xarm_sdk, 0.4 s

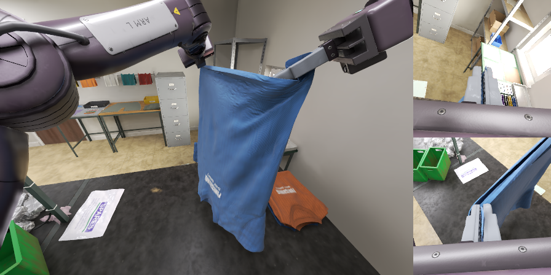R 411 -133 788, 31 73 -61, 92 -39 0, 3. L 781 29 787, 92 -5 -39, 12 -91 39, 3. Base. Head 0 32. Camera 148 -1 830, 84 0 -53, 0 -100 0
right.set_servo_cartesian([411.4, -133.2, 787.7, 179.9, -52.1, 67.1])
right.set_gripper_position(25)
left.set_servo_cartesian([780.9, 29.5, 786.8, 135.4, -56.5, 46.7])
left.set_gripper_position(21)
base.move(0.0, 0.0, 0.0)
head.move(0.1, 32.1)

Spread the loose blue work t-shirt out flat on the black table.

right.set_servo_cartesian([408.7, -134.8, 788.1, 180.2, -51.9, 67.2])
right.set_gripper_position(0)
left.set_servo_cartesian([782.8, 28.8, 784.0, 135.1, -56.4, 47.0])
left.set_gripper_position(0)
base.move(6.5, -94.7, -5.1)
head.move(0.1, 32.2)
